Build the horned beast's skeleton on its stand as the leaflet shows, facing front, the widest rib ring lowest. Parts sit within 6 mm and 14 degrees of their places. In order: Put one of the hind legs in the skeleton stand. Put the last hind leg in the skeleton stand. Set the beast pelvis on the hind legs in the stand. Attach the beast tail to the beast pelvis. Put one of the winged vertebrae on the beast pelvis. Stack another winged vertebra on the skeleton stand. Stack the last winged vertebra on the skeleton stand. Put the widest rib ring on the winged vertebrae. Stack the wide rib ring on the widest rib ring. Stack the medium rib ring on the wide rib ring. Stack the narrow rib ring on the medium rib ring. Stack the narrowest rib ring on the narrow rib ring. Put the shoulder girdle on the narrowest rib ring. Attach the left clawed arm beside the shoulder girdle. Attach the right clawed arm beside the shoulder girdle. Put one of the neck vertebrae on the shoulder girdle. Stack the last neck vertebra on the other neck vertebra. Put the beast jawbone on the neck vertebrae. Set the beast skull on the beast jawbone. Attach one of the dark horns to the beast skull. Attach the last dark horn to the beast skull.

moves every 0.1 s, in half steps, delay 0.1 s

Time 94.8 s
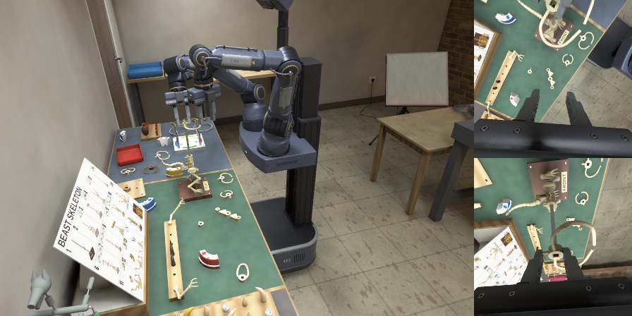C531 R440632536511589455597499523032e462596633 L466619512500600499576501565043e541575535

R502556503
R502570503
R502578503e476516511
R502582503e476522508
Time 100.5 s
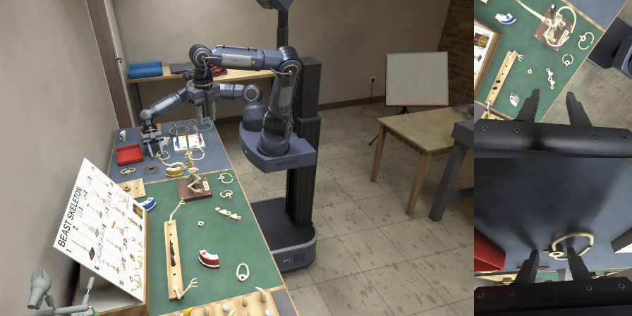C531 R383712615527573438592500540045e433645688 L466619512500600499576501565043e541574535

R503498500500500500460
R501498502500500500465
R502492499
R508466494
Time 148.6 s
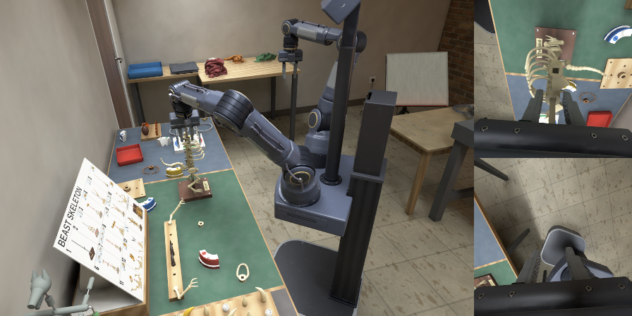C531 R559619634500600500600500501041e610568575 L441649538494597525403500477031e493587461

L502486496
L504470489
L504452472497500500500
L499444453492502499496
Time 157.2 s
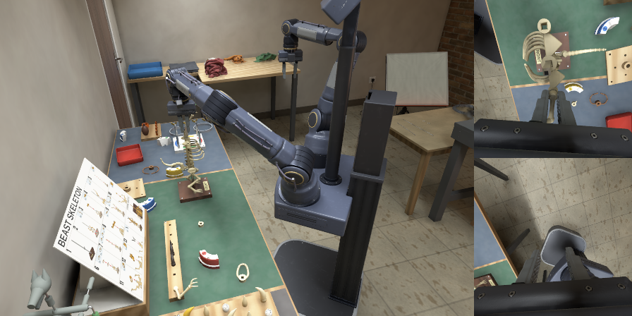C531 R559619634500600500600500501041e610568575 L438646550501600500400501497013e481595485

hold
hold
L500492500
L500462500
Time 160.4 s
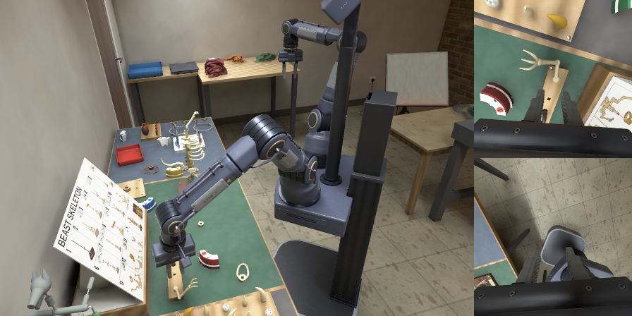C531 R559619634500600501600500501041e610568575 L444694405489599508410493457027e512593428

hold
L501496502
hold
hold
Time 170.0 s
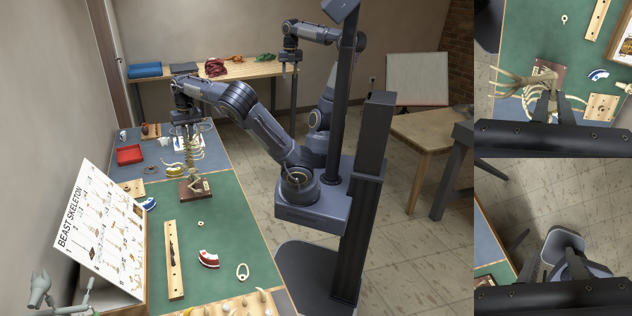C531 R559619634500600500600500501041e610568575 L445646525497600497409496459013e496583466

hold
hold
hold
L502490499
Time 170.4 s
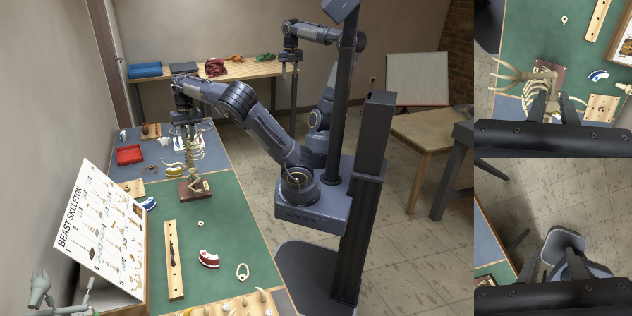C531 R559619634500600500600500501041e610568575 L445646525497600496409496459022e496583466

L502478499
L502458493501506502500
L507436482501518502500
L509428466502534499520e520492480
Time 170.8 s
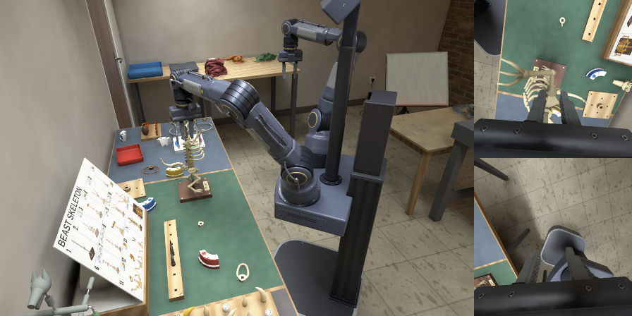C531 R559619634500600500600500501041e610568575 L445639524496600497407496462022e497582466

L508432448502548496500
L507454440502556496500
L505476438500558497500
L503502435500558497500
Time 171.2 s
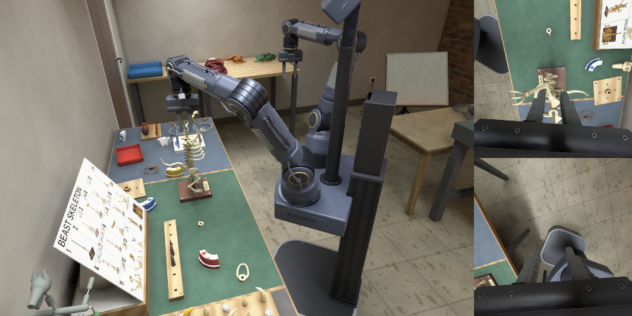C531 R559619634500600500600500501041e610568575 L446627513498600500400498498031e503580461

L500530437500558497500
L498560438499556498500
L498586438500556500500e520502470
L503602442502556499500e517504469
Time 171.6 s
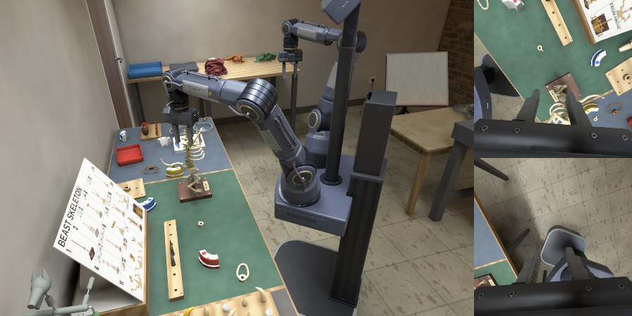C531 R559619634500600500600500501041e610568575 L445636499499600500409499541042e509578455

L513604445500554500500e513504475
L521608449500554500500e514504479
L529606453500552500500e509504483
L530610460499544498500
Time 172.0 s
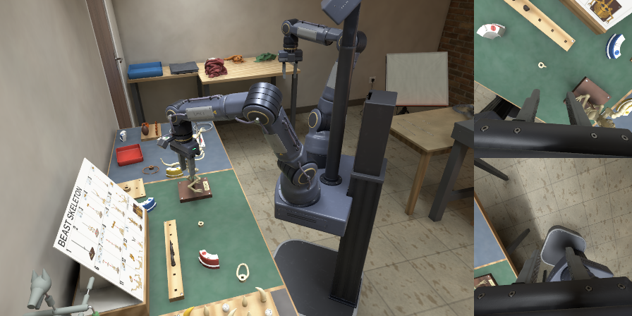C531 R559619634500600500600500501041e610568575 L448660487500600501432499574042e513579449

L525614471500534500500
L519612483500522500500
L513614487500514500500
L506604495500508500500e446548478
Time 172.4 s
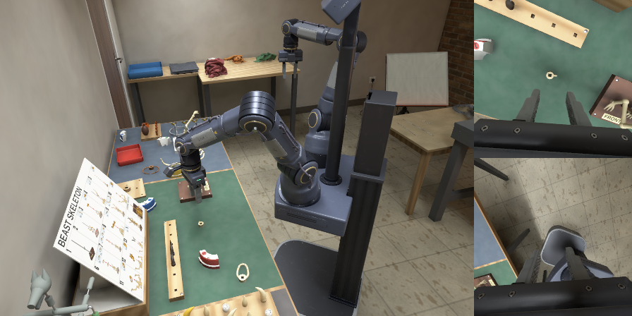C531 R559619634500600500600500501041e610568575 L453686482501600500451500587042e509583444

L504582499e455542484
L504550499e471526492
L503518500
L502502499
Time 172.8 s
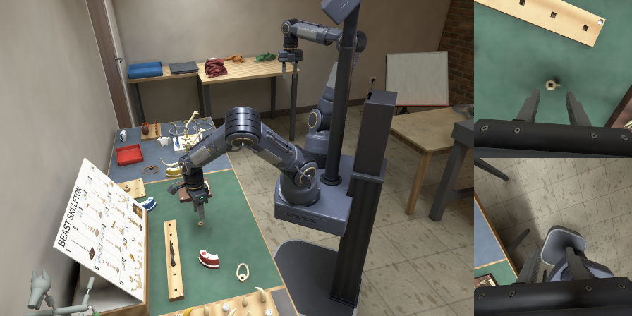C531 R559619634500600501600500501041e610568575 L454701481501600501453500588042e499592441

hold
hold
L502522499498500501500
L502544499500502503500
L501552502
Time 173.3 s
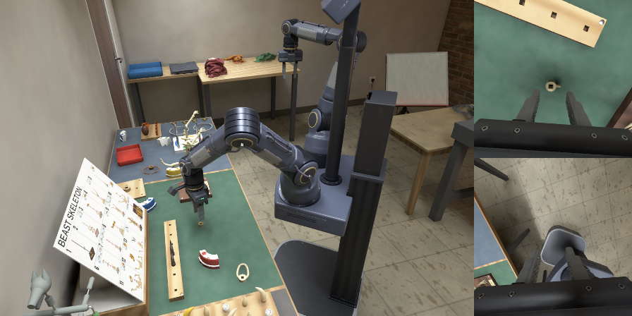C531 R559619634500600500600500501041e610568575 L454703481500600500453500588042e497593441

L501546502
L502530499
L502512499498500501460
L502502499498500501460
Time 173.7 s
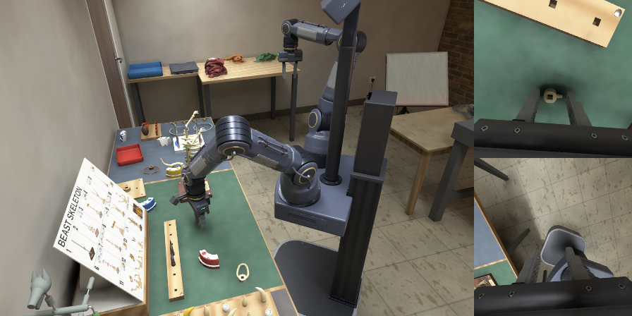C531 R559619634500600500600500501041e610568575 L454713481500600500454500589042e492598441

L503498500500500500460
hold
L501498502500500500465
hold
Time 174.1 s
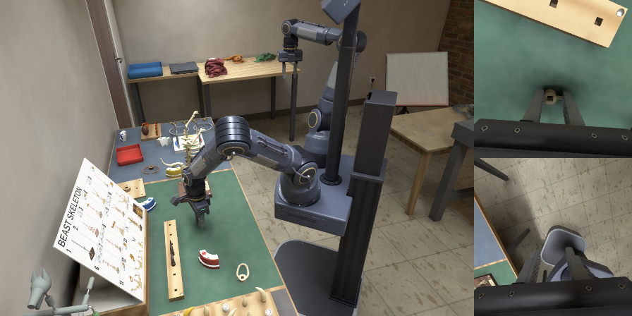C531 R559619634500600501600500501041e610568575 L454714481500600500454500589029e491599441

L502494499
L502466499
L502432499e540464497
L503404500e556452500
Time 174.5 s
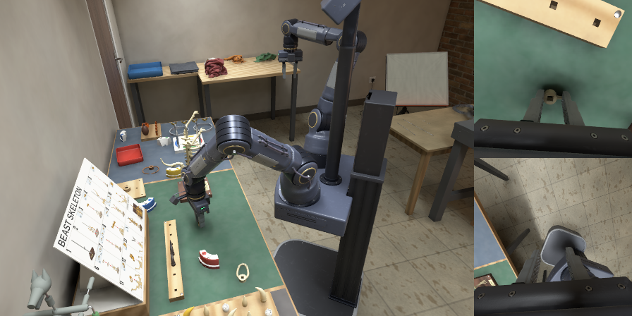C531 R559619634501600501600499501041e610568575 L453711481500600500454500589029e493597442

L501388502500498500500e564446509
L499380506500492500500e563446517
L499384511500484497500
L494382522502472499500
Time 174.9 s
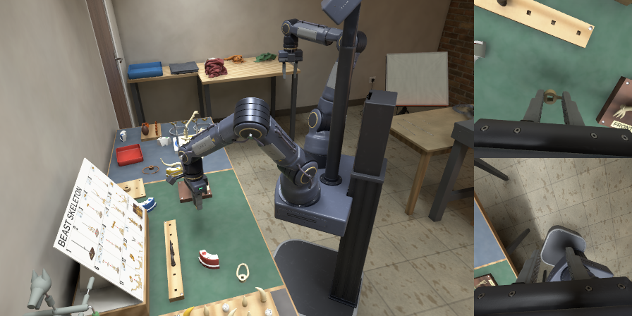C531 R559619634500600500600499501041e610568575 L453688482499600500452500587029e506586443

L490386530500462500500
L488386534500458500500
L490386536502458499500
L489386539502456499500
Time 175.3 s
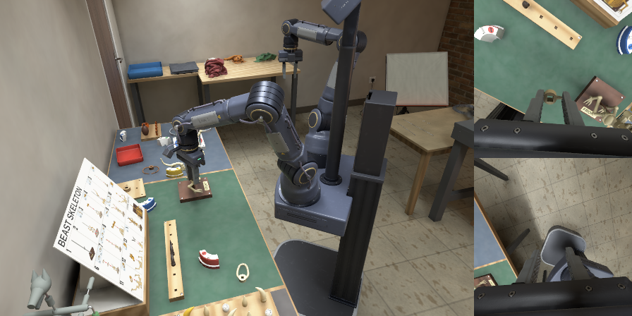C531 R559619634500600501600500501041e610568575 L451663487500600500431500572029e515578449

L488392540499456498500e484502509
L484392542499458498500e472508509
L482396546500456500500e461512518
L481406560500452500500
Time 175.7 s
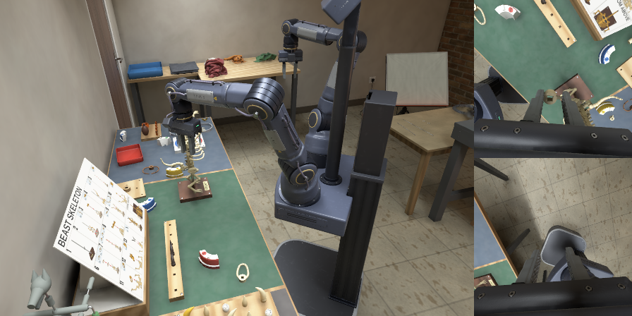C531 R559619634500600501600500501041e610568575 L448638496501600500412500547029e513577452

L478424577500450500500
L476454597500448500500
L477488608498450501500
L481514613498452501500
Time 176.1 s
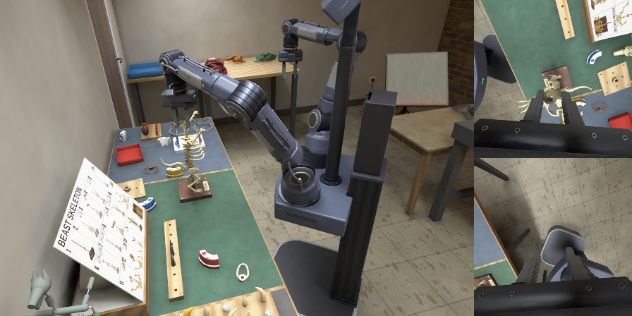C531 R559619634500600501600500501041e610568575 L444621513501600501401501511029e500581462

L486530607500456500500
L491540574501470502500
L496542544501482502500e479516519
L499526516
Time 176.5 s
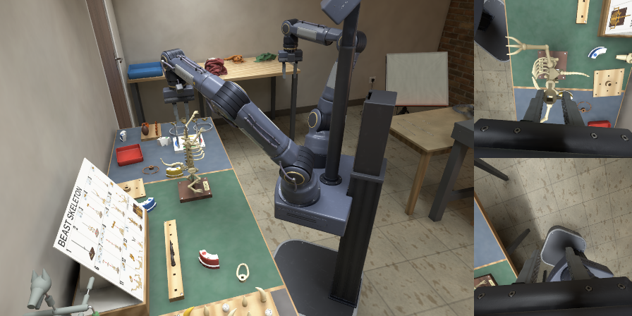C531 R559619634500600500600500501041e610568575 L440627535501600500402501480029e490586477

hold
L502500499
hold
L502500499
L502504499
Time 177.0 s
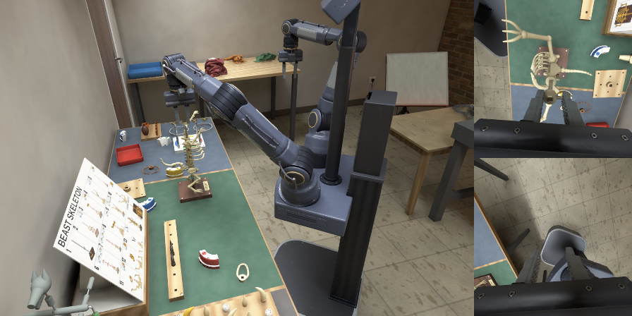C531 R559619634500600500600500501041e610568575 L440630537501600501403501477029e488587477

L503508498500502500500
L503514498
L503520500
L502532499
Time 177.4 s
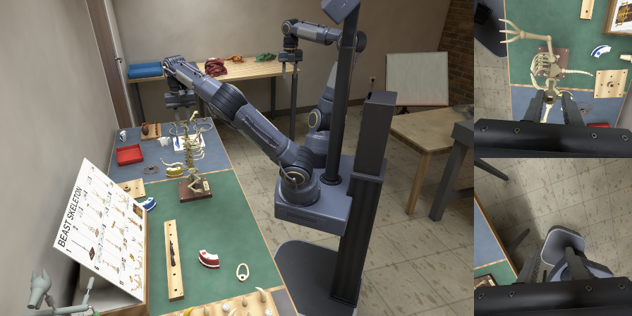C531 R559619634500600500600500501041e610568575 L440632537501600501402501478029e488587476

L502542499
L502550499
L503548500
L503532500500500500500
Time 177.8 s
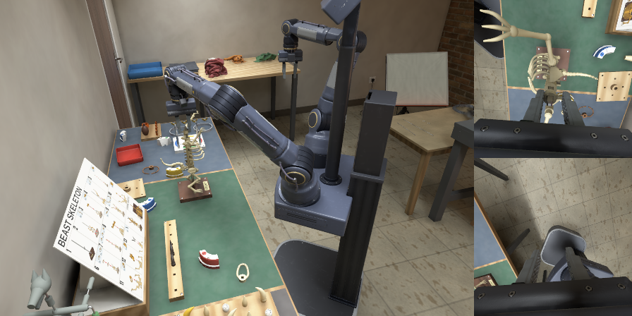C531 R559619634500600500600500501041e610568575 L440641537501600500402501478029e488588475

L502512499
hold
hold
hold
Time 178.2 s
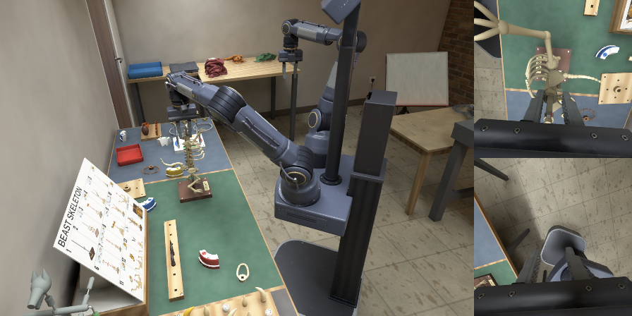C531 R559619634500600500600500501041e610568575 L440646537501600500402501478029e487589474

L503500500500500500510
L503500500500500500509
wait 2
L502498499
hold
R484510495503492500493 L502490499
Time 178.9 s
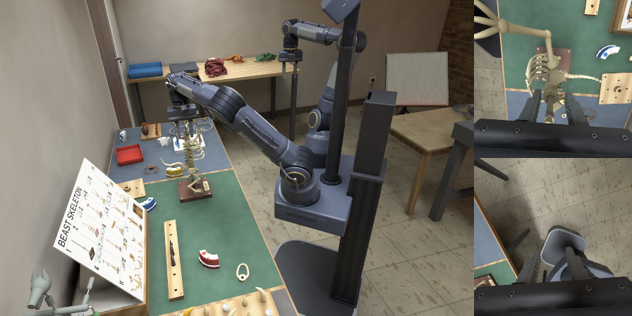C531 R559619634500600500600500501041e610568575 L440646537501600500402501478038e487589474

R447530487508478501500 L502478499
R420548481513468500500 L503458490500502500500e504496499
R406558479514462502500 L505434474500508500500e513490490
R399560477514458505500 L516422448500516500500e529480473
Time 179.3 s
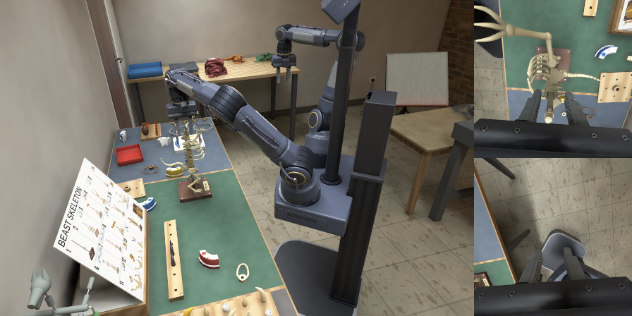C531 R549625632500600506599499515034e610568580 L440641537501600500402501479038e488588474

R395560475515456506500 L529424423500526500500e548470451
R398558475516458508500 L541440406500536500500e563466437
R395560475514458509500 L549454397500542500500e579464432
R395560475513458510500 L555466395500546500500e592464440
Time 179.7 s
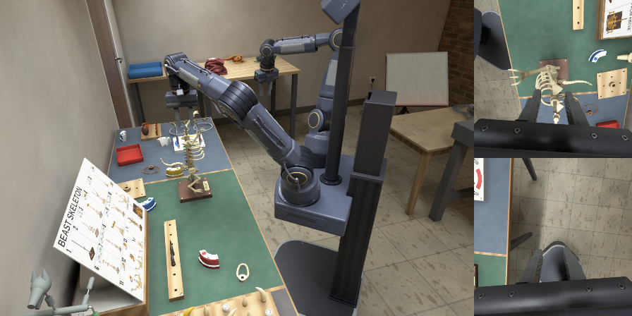C531 R526639627493598516589498546034e604570596 L446626521500600500400500498038e498582464

R392562474513456513500 L560474391500550500500
R393558476513458513500 L563482394499552498500
R392560474511458511500 L565486395499554498500
R392562474510456513500 L565492395500558500500
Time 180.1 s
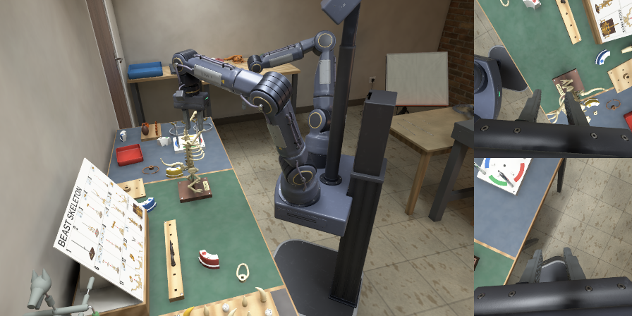C531 R502652621480596521570499571034e590576614 L458620498500600501406500534038e523573454

R391562473509456516500 L567496396500560500500
R392560474508458517500 L564498406499556498500
R391560473508458517500 L554500419499550498500
R391560473507456515500e417564533 L539502442500536500500
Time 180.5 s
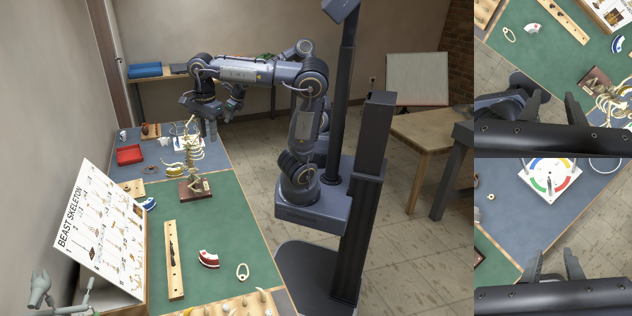C531 R478666615464592518544500590034e571586624 L472619476500600500428500570038e549568463

R393558471505458516500e420572531 L518500474
R393560471503458518500 L505500494
R391560470502456519500 L502500499499500498500
R393560471501456517500
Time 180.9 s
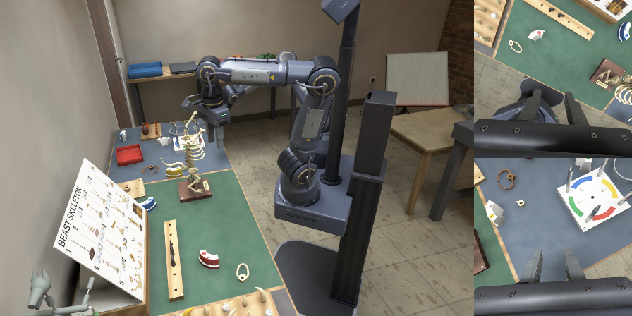C531 R454679608450586507513500599034e553601630 L477619468500600501440499580038e555567465

R395560472501458517500
R397560471499460518500
R400560471498460517500
R412556474497468512500
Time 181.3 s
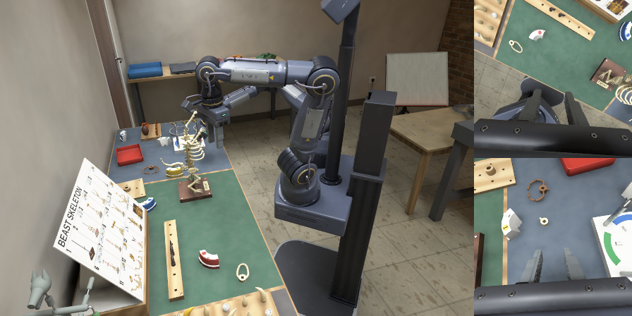C531 R431692601440579488481500598034e537623632 L477619468500600500440500580038e555567465

R435550481499480508500
R460534490499490506500
R484514499500496503500
hold
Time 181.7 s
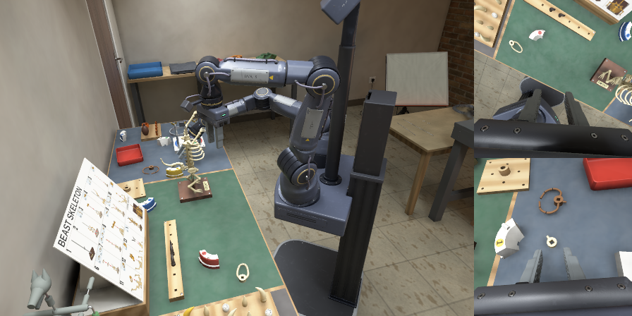C531 R416703596438575476464500593034e527642628 L476619468500600500440500580038e555567465

hold
hold
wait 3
R503498500
Re501508502
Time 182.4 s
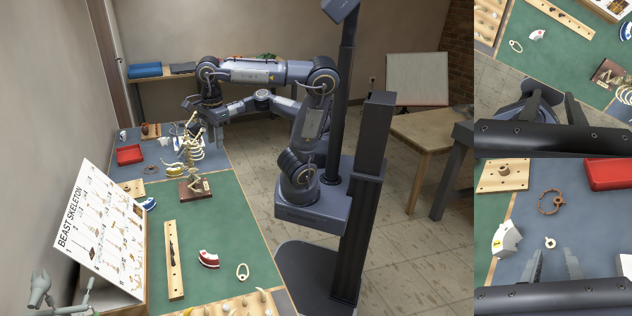C531 R415703596438575476463500593034e526643627 L477619468500600500440500580038e555567465

hold
R503498500
R499498498
R486514488
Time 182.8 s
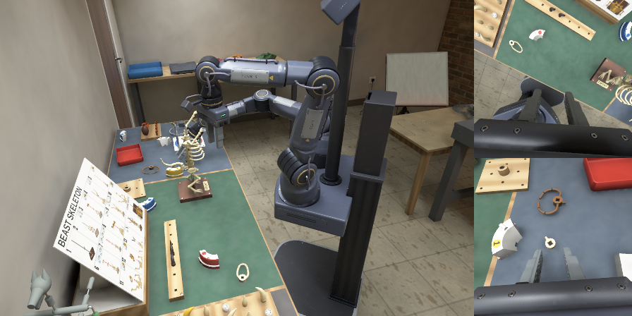C531 R415703597438575476463500593034e527644628 L477619468500600500440500580038e555568465

R473530478
R469536479
R471532485
R481522492
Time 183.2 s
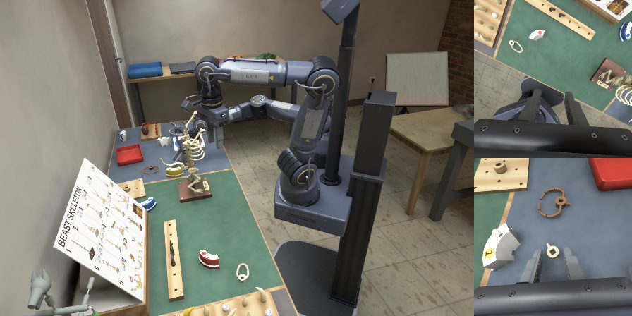C531 R409710593438575475463500593034e522649622 L476619468500600500440500580038e555568465

R493510498501502502467
hold
hold
hold
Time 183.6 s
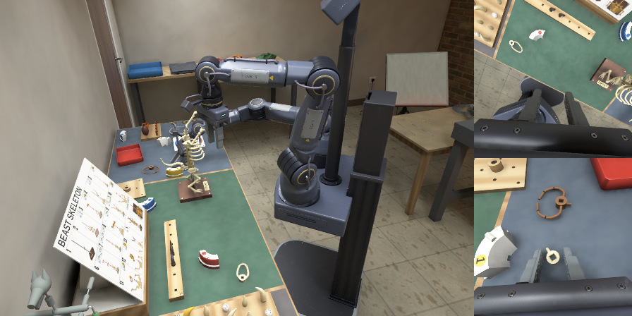C531 R407712592438575476464500593031e519652619 L477619468500600500440500580038e555568465

hold
hold
R502494499
R502466499
R502430499
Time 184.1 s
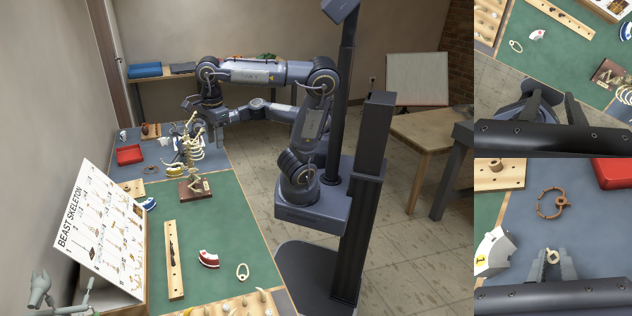C531 R407712592438575476464499593019e519652619 L477619468500600500440500580038e555568465

R503400500 L503498500
R504386499e508448504
R506382498500502500500
R509384496500506500500
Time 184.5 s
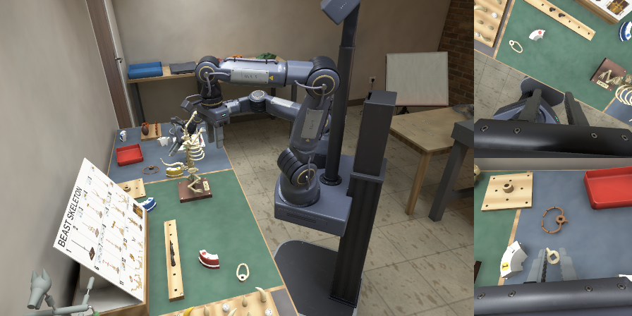C531 R407692592438574476464499593019e521641620 L477619468500600500440500580038e555568465

R514382489498510501500
R522386483500512500500
R526384475500516500500e520424487
R530390467500518500500e520426480
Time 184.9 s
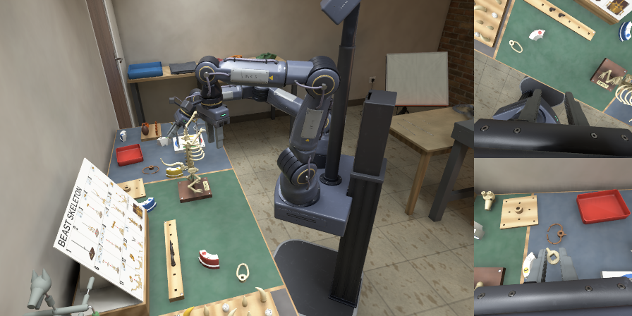C531 R410667590436574481471499596019e524624619 L476619468500600500440500580038e555568465

R534398456500520500500e521426474
R539406445500522500500e519430465
R541412436500524500500
R544420426500526500500
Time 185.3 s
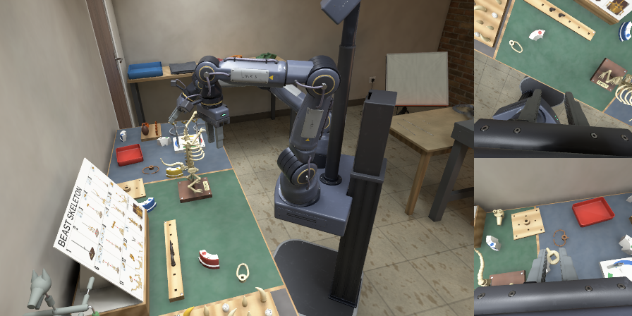C531 R417644580434574491485499599019e529608613 L476619468500600500440500580038e555567465

R545434420500526500500
R548444415500526500500
R552450407500526500500
R553460404498526501500e502468430
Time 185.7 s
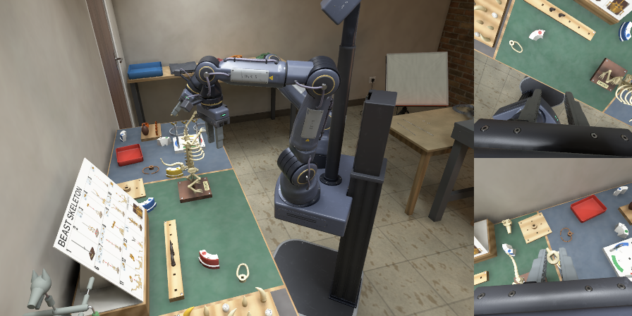C531 R427629563433574504505499600019e533594600 L476619468501600500440500580038e555568465

R552474403500526500500e495480428
R548490408500526500500e493488428
R534516436500518500500
R520536467500508500500
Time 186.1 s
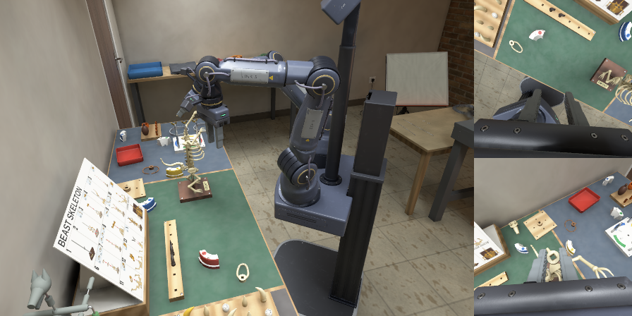C531 R437624542435574517525499597019e533589585 L476619468500600500440500580038e554568465

R508528491
R504510499
hold
hold
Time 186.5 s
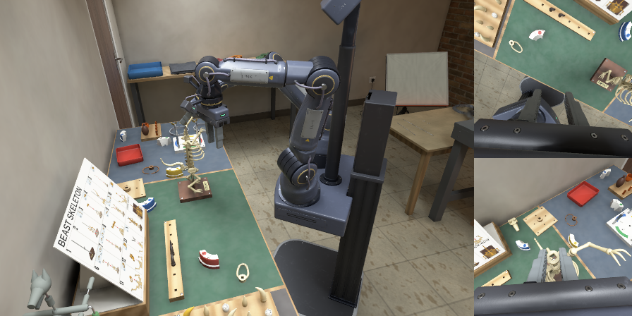C531 R440629538436574520528499596019e532589582 L476619468500600500440500580038e554568465

R503502500
R503506500
R504514502
R504518502
